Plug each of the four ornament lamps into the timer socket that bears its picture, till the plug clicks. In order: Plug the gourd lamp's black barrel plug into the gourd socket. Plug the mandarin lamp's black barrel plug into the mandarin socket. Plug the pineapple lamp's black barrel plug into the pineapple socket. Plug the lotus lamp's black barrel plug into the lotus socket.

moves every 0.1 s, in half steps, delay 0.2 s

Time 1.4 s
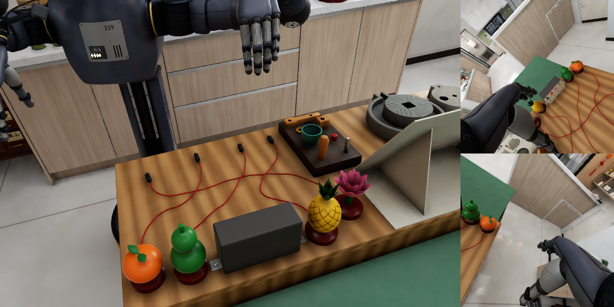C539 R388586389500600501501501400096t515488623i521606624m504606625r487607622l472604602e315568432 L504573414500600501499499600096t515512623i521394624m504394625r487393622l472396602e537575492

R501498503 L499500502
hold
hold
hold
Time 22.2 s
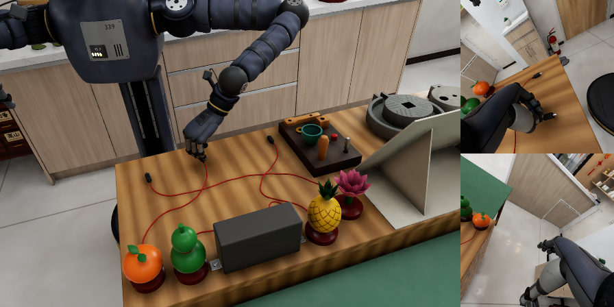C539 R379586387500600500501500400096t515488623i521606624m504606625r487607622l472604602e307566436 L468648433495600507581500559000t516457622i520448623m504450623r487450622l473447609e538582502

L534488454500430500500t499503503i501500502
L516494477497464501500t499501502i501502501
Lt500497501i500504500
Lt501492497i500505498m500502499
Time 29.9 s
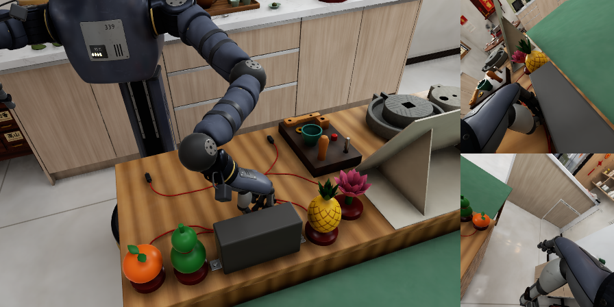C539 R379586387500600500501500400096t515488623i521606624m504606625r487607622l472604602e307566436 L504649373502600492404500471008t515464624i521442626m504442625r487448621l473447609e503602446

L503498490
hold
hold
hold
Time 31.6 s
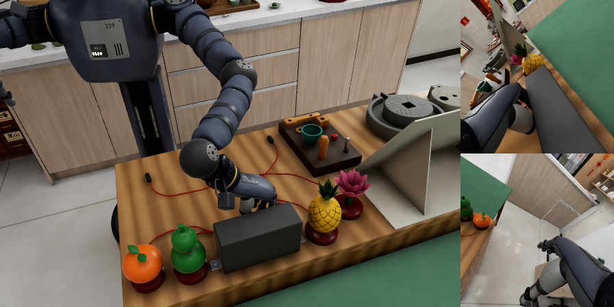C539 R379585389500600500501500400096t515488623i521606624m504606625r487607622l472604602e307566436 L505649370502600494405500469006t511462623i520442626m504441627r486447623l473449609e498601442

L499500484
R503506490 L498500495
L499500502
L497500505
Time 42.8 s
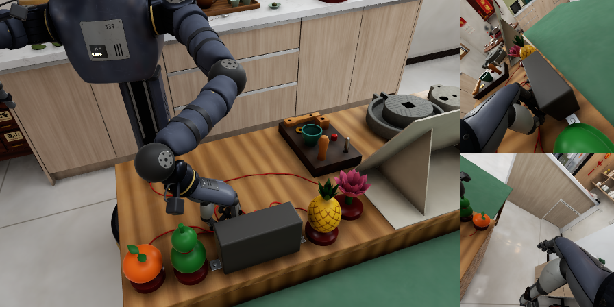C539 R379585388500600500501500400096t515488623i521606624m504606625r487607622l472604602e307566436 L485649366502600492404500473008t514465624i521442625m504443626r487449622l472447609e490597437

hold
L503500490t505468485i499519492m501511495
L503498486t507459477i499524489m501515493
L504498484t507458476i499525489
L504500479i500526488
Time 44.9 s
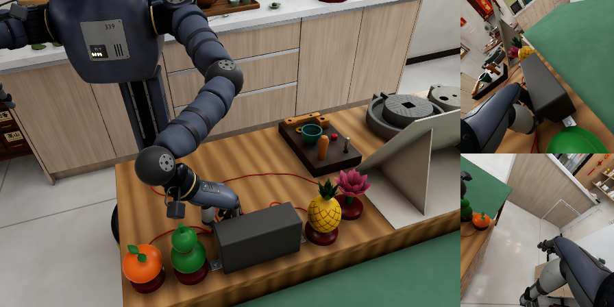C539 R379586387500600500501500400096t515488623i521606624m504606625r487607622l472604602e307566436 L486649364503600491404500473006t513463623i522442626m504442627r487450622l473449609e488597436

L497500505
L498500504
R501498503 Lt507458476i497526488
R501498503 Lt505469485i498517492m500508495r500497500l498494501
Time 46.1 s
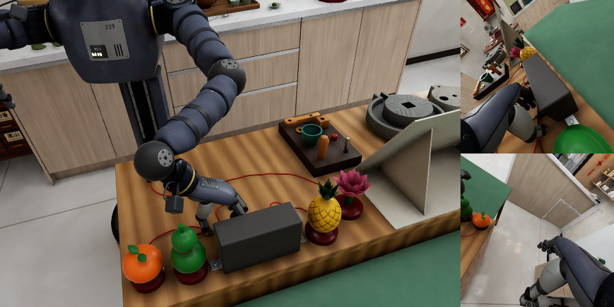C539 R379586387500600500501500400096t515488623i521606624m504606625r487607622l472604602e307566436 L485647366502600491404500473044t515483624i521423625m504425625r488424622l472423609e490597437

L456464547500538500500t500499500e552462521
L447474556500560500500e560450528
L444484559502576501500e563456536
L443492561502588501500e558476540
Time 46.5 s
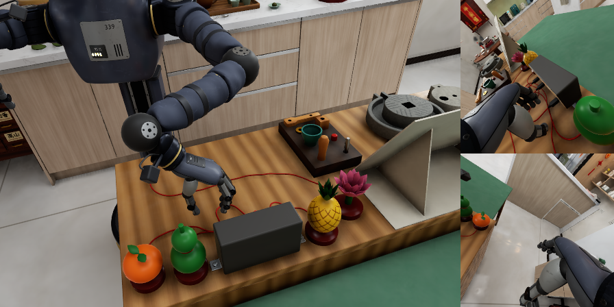C539 R379586387500600500501500400096t515488623i521606624m504606625r487607622l472604602e307566436 L477639374501600490400500494043t515482624i521424625m504425625r488424622l472422609e498591440

L441496560502594501500e555484543
L439500559502594501500e555490547
L439502559502594501500e551504550
L439502559500594500500e547504550
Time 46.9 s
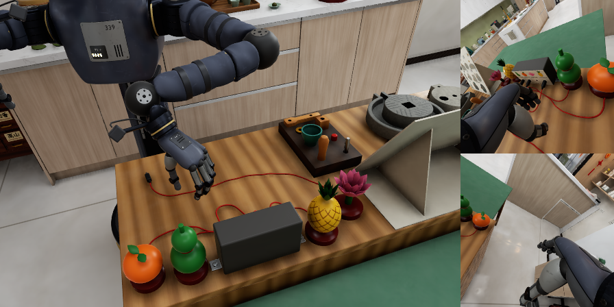C539 R379586387500600500501500400096t515488623i521606624m504606625r487607622l472604602e307567436 L464637387495600492418501557042t515482624i521424625m504425625r488424622l472422609e511584449

L442504558500594500500e544502551
L442506558502594501500e538500548
L441508555501594503500e532498543
L445510553501594503500e525494535
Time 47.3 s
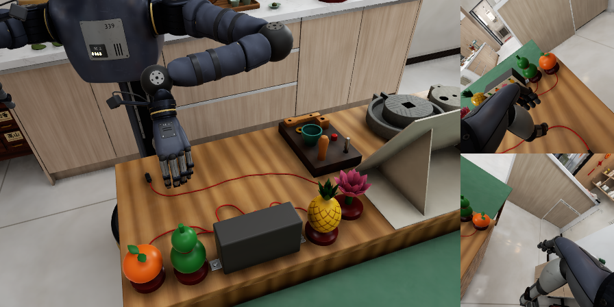C539 R379585387500600500501500400096t515488623i521606624m504606625r487607622l472604602e306566436 L451638400493600498475500597042t515482624i521424625m504425625r488424622l472422609e521585459

L450510547502594501500e519492525
L458508539499592502500e510494516
L464508531499590502500e504492504
L472508524501582503500
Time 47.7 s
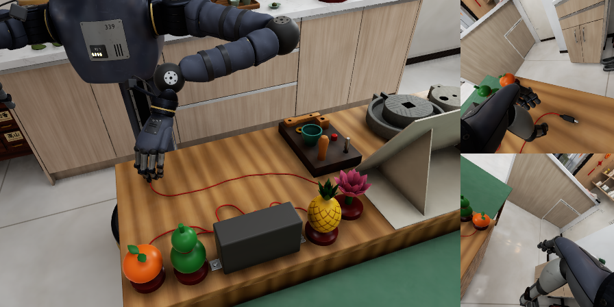C539 R379585387500600500501500400096t515488623i521606624m504606625r487607622l472604602e307566436 L439640412493600504544499590042t515482624i521424625m504425625r488424622l472422609e526584466

L478508518502570501500
L484506510502550501500
L490504506499532502500
L496502503499516502500
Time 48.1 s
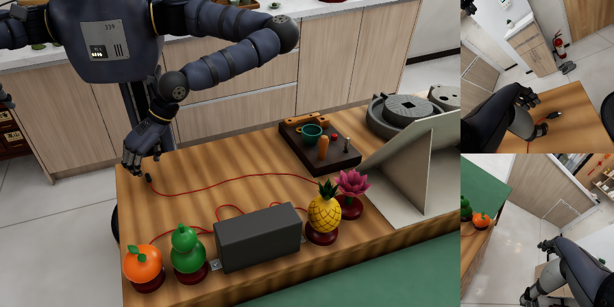C539 R379586387500600500501500400096t515488623i521606624m504606625r487607622l472604602e307566436 L434642417496600507586500551042t515482624i521424625m504425625r488424622l472422609e525583465

hold
L500500500
hold
R500500500 L499502502t500497500i500503500m500503500r500504500l500504500
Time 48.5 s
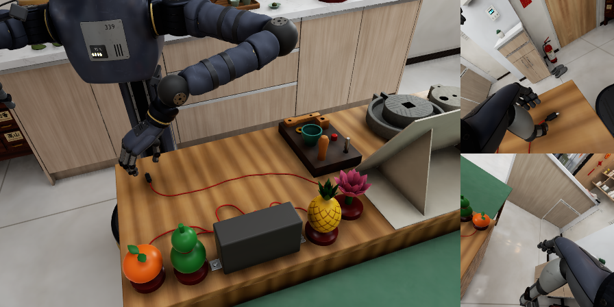C539 R379586387500600500501500400096t515488623i521606624m504606625r487607622l472604602e307566436 L433642418496600508591501542042t515482624i521424625m504425625r488424622l472422609e524583464

L499514502t500495500i500504500m500505500r500505500l500506500
L498530504i500504500r500505500l500506500
L497542505t500496500i500504500m500505500r500505500l500506500
L497548505t500496500i500504500m500504500r500505500l500505500
L498542504t500496500i500504500m500505500r500505500l500505500
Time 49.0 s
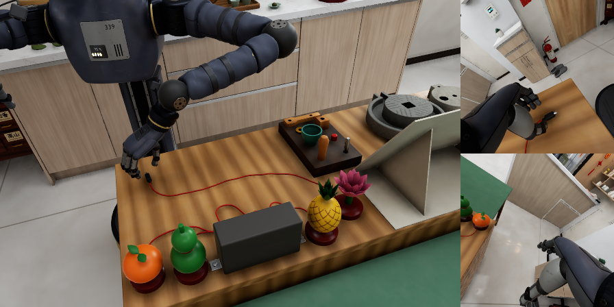C539 R379586387500600500501500400096t515488623i521606624m504606625r487607622l472604602e307566436 L432647418496600508591501542034t515478624i521428625m504429625r488429622l472428609e524585463

L498532504t500496500i500504500m500505500r500506500l501505500e494508495
L497520501t500496500i500504500m500505500r500506500l501505500e495498493
L500512500t500496500i500504500m500505500r500506500l500505500e497500496
L500506500t500496500i500504500m500505500r500506500l500504500e498504499
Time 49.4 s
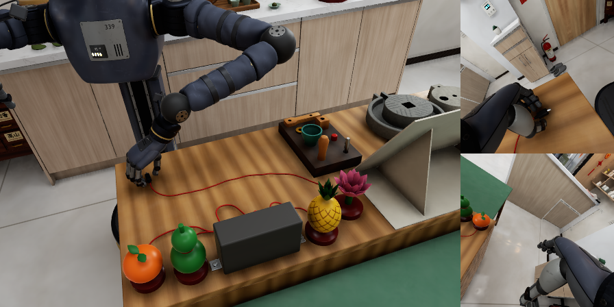C539 R379585387500600500501500400096t515488623i521606624m504606625r487607622l472604602e307566436 L432655419496600508591500542024t515473624i521433625m504435625r488436622l472435609e523588463

Lt500496500i500504500m500505500r500506500l500504500
Lt499495500i500504500m500505500r500506500l500504500
Lt499495500i500504500m500505500r500506500l500504500
Lt499500500i500504500m500501500r500505500l500505500
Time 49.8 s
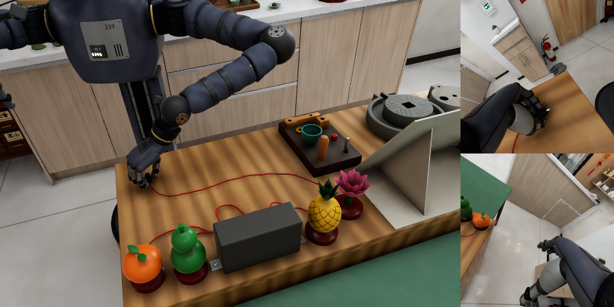C539 R379586387500600500501500400096t515488623i521606624m504606625r487607622l472604602e307566436 L432656419496600508591500542014t516468624i521438625m504441625r488443622l472440609e523588462

Li500505500m500499500l500505500
Lt500495498i500501499m500502499r500500499l500502500
Lt501486496i500504498m500504498
Lt502478493i499508497m500506498
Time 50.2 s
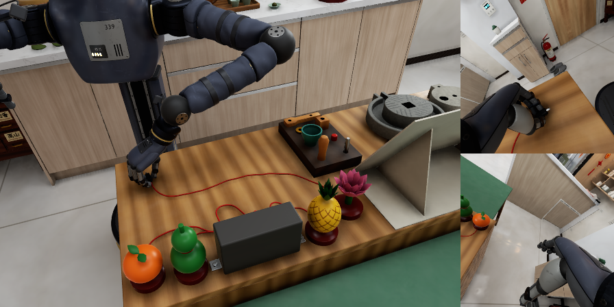C539 R379586387500600500501500400096t515488623i521606624m504606625r487607622l472604602e307566436 L432656419496600508591501542011t515469625i521442626m504442625r488449622l472446609e523588462

Lt502477492i499510496m501507497
hold
L500496500i500511496
L500490500
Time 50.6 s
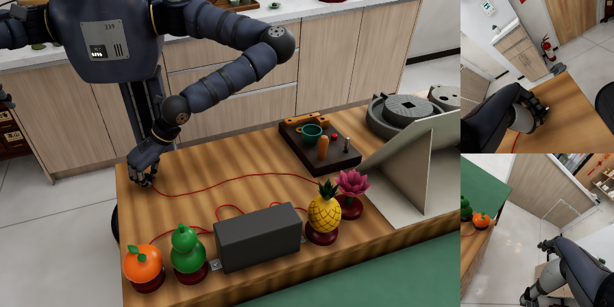C539 R379586387500600500501500400096t515488623i521606624m504606625r487607622l472604602e307566436 L432656419496600508591500542008t516464624i520441625m504443626r488448621l472446609e523588462

L506480496500494500500
L514474494500486500500
L526470488500468500500
L538468483501450498500
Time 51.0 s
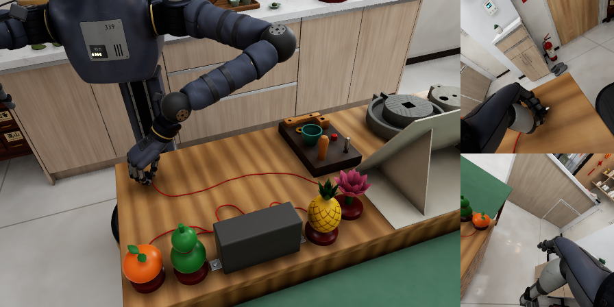C539 R379586387500600500501500400096t515488623i521606624m504606625r487607622l472604602e307566436 L433653419496600508589500545008t516464624i521441625m505442626r488447621l472446609e524587463

L552470477501434498500
L563474469500422500500
L569480465500414500500
L570486463500412500500
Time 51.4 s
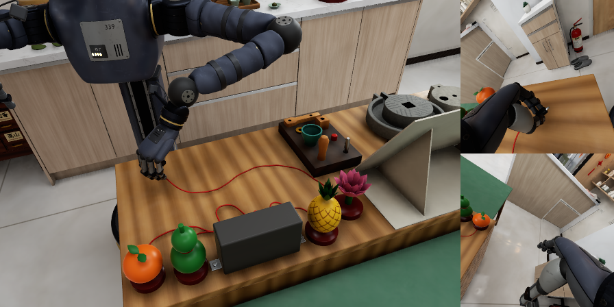C539 R379586387500600500501500400096t515488623i521606624m504606625r487607622l472604602e307566436 L442647414494600506564500577008t516464624i521441625m505442626r488447621l472446609e528585470

L571492461500410500500
L572494460500410500500e497500492
L572498458500410500500e487498476
L571502457501412498500
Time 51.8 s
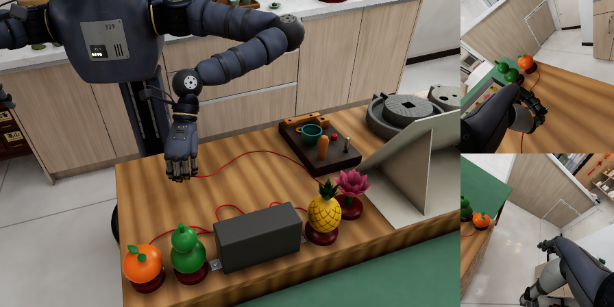C539 R379586387500600500501500400096t515488623i521606624m504606625r487607622l472604602e307566436 L458644406491600500503500600008t516464624i521441625m505442626r488447621l472446609e531585475

L570506454501412498500
L566508453501412498500
L563510453501410498500
L559512453503410499500e459512444
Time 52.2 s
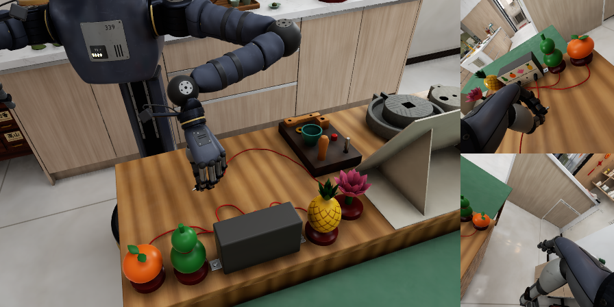C539 R379586387500600500501500400096t515488623i521606624m504606625r487607622l472604602e307566436 L474644396492600494440500580008t516464624i521441625m505442626r488447621l472446609e528586469

L550514453503412499500e452508440
L543514454500412500500
L533512461500418500500
L526512466501426498500
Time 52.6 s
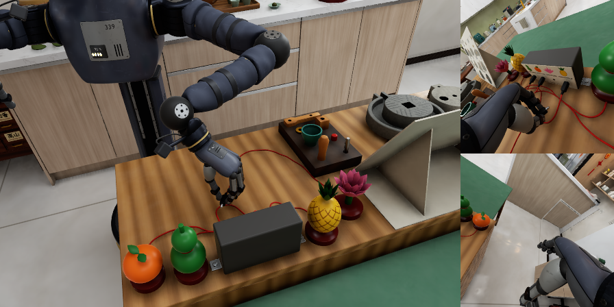C539 R379586387500600500501500400096t515488623i521606624m504606625r487607622l472604602e307566436 L486647386497600491403500526008t516464624i521441625m505442626r488447621l472446609e519589457

L517508470501442498500
L513506475500460500500
L506504483500478500500
L504502488
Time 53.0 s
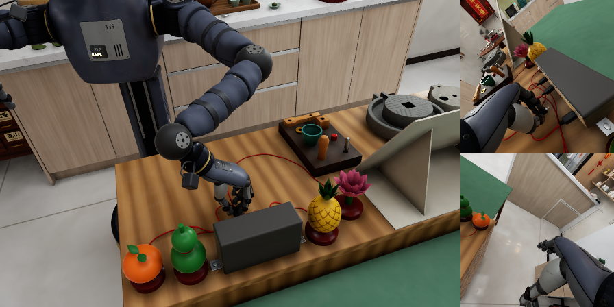C539 R379586387500600500501500400096t515488623i521606624m504606625r487607622l472604602e307566436 L492649378502600492403500476008t516464624i521441625m505442626r488447621l472446609e507593446

L503498495498498499500
L501498498
hold
hold
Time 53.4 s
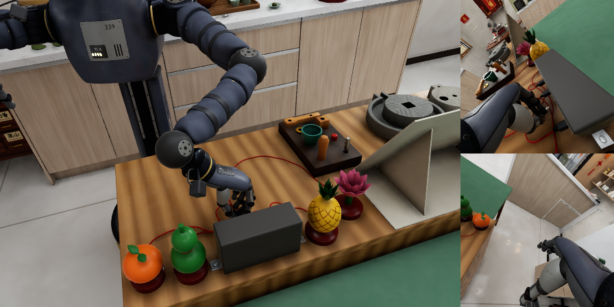C539 R379586387500600500501500400096t515488623i521606624m504606625r487607622l472604602e307566436 L493649376503600491405500469008t516464624i521441625m505442626r488447621l472446609e503594444

L500500491500504500500
L502500483500506500500
L502500479
L504500479500504500500
L503500481
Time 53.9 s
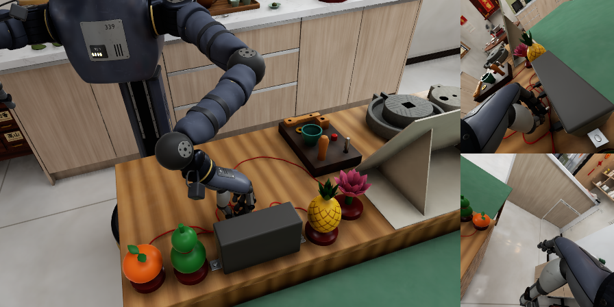C539 R379586387500600500501500400096t515488623i521606624m504606625r487607622l472604602e307566436 L493649374502600491404500472008t516464624i521441625m505442626r488447621l472446609e502593443

L503498486
L503498490e491492491
L504500493
L504500493
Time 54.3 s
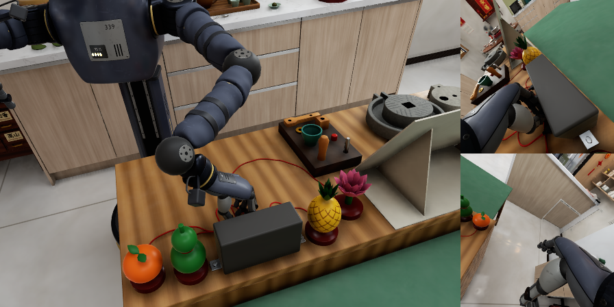C539 R379586387500600500501500400096t515488623i521606624m504606625r487607622l472604602e307566436 L494649370502600491404500474008t516464624i521441625m505442626r488447621l472446609e499593441

L503500490
hold
hold
hold
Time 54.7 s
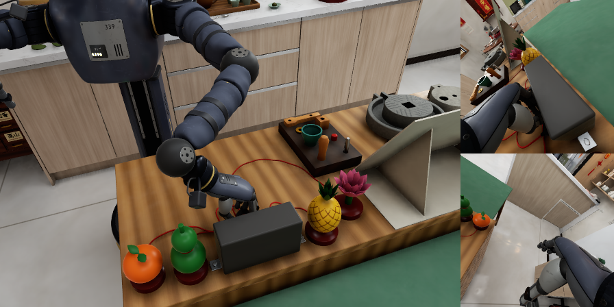C539 R379585388500600500501500400096t515488623i521606624m504606625r487607622l472604602e307566436 L494649369502600492404500473008t515464624i521441625m504442626r488447621l472446609e498592440

L503500490t504468485i499517493m500511495
L504500487t506459476i499523489m500514493
L504498482t507458475m501515493
L505498480i500524489r500501500
L505500480r501505498l500501500
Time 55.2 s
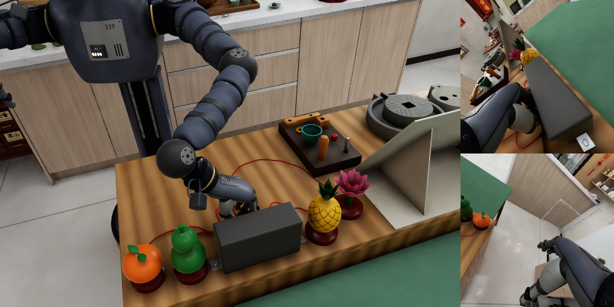C539 R379585388500600500501500400096t515488623i521606624m504606625r487607622l472604602e307566436 L494649368502600492404500473007t513463624i518441625m503442626r488447621l472446609e497592440

L504500478m500516492
L504500473
L504502473
hold
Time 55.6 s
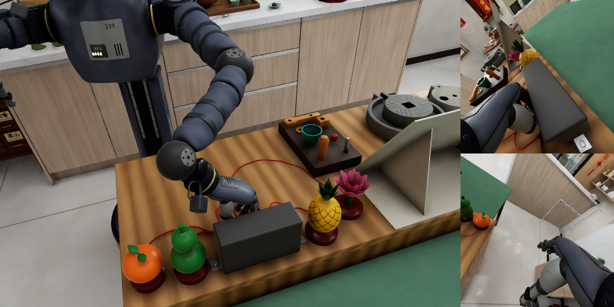C539 R379585388500600500501500400096t515488623i521606624m504606625r487607622l472604602e307566436 L495649367502600493404500473007t512462623i519440625m504441626r488447621l472447609e495592439

hold
L503500477
hold
hold
L500500487
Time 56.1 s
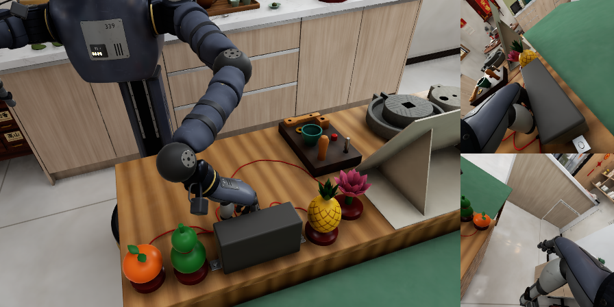C539 R379585389500600500501500400096t515488623i521606624m504606625r487607622l472604602e307566436 L495649366502600493404500473006t511462623i518440625m503441626r488446622l472447609e494592438

L499500497
L501500503
L499500506
L497500505
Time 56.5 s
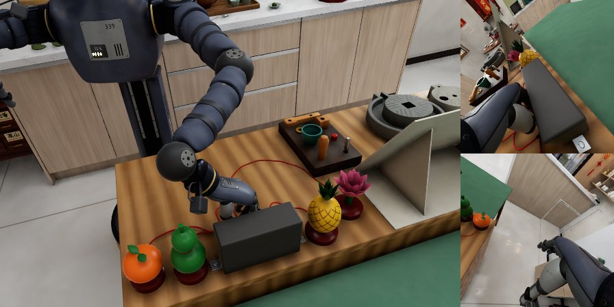C539 R379585388500600500501500400096t515488623i521606624m504606625r487607622l472604602e307566436 L495649367503600492404500473006t512462623i519440625m503441626r488447622l472447609e496592439

L498500504
R502498501 L500500504
hold
hold
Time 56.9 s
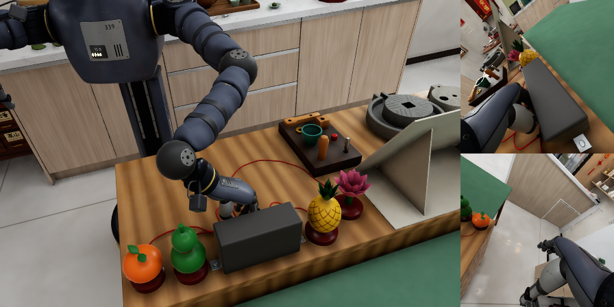C539 R379586387500600500501500400096t515488623i521606624m504606625r487607622l472604602e306566436 L495649367502600491403500474006t513462623i519440625m503441626r488447621l472447609e497592439

L501500503t507460477m501516493r500504498
R499500502 Lt505472486i501516493m501508495r499497500l499494501
Lt502499498i501496499m500491499r499485501l498484502
L501496503t502521501i502482500m500481500r500475501l500475500
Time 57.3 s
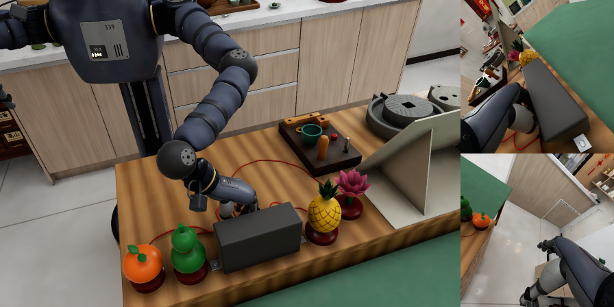C539 R379586387500600500501500400096t515488623i521606624m504606625r487607622l472604602e307566436 L495649367502600491403500474006t513462623i519440625m503442626r488448621l472447609e497592440

R499500502 L498478508t501527501i501480500m501485499
L498456517500502500500t501524501m501484500l501489499
L496428534500518500500t500510500i500495500m501491499r500494499l501494499e549466527
L496408554500536500500t500502500m500496500e575440546
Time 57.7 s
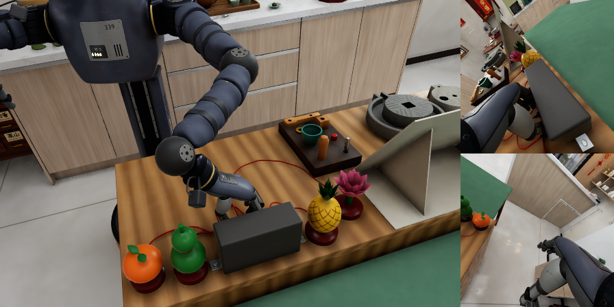C539 R379586387500600500501500400096t515488623i521606624m504606625r487607622l472604602e307566436 L494646369502600491404500474043t515482624i521423625m504426625r488424622l472422610e498592440

L500408576500548500500t500498500e589438567
L504418591502556501500m500501500e594452585
L511428599502562501500m500501500e591464604
L516438602502564501500
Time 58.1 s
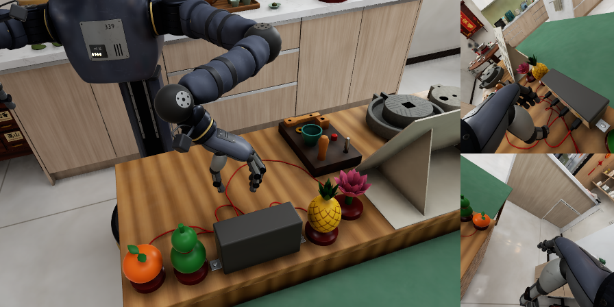C539 R379586387500600500501500400096t515488623i521606624m504606625r487607622l472604602e307566436 L494628381500600490400500502052t515487624i521420625m504420625r488420621l472418609e512581450

L517446591502562501500
L515456577502560501500
L511472555503548499500
L506484532500534500500
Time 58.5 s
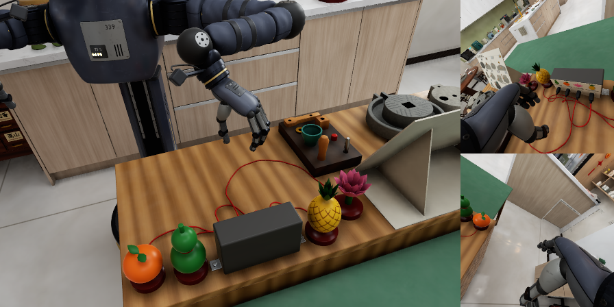C539 R379586387500600500501500400096t515488623i521606624m504606625r487607622l472604602e307566436 L497615402496600492411500546050t515486624i521421625m504421625r488420621l472418609e530576473

L503492513500518500500
hold
hold
hold
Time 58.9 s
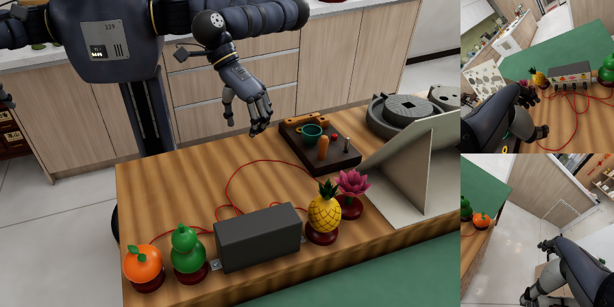C539 R379586387500600500501500400096t515488623i521606624m504606625r487607622l472604602e307566436 L498612408495600493424501565050t515486624i521421625m504421625r488420621l472418609e535576487

hold
L499500502
hold
hold
hold
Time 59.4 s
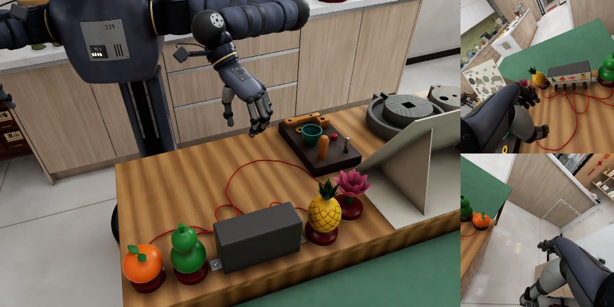C539 R379586387500600500501500400096t515488623i521606624m504606625r487607622l472604602e307566436 L498612408495600493423500564050t515486624i521421625m504421625r488420621l472418609e535576487

hold
hold
hold
hold
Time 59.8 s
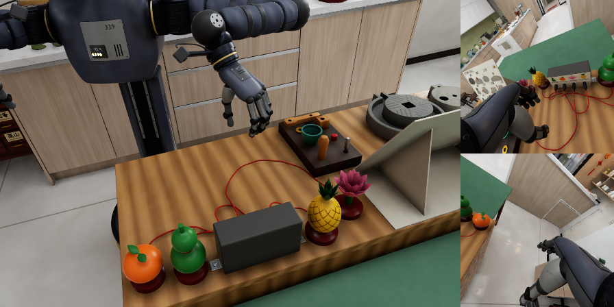C539 R379586387500600500501500400096t515488623i521606624m504606625r487607622l472604602e307566436 L498612408495600493423500564050t515486624i521421625m504421625r488420621l472418609e535576487

hold
L500500500
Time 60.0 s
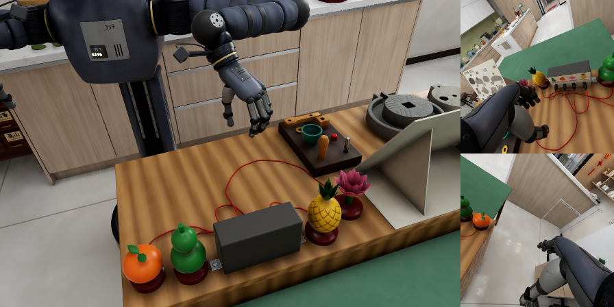C539 R379586387500600500501500400096t515488623i521606624m504606625r487607622l472604602e307566436 L498612408495600493423500564050t515486624i521421625m504421625r488420621l472418609e535576487

done
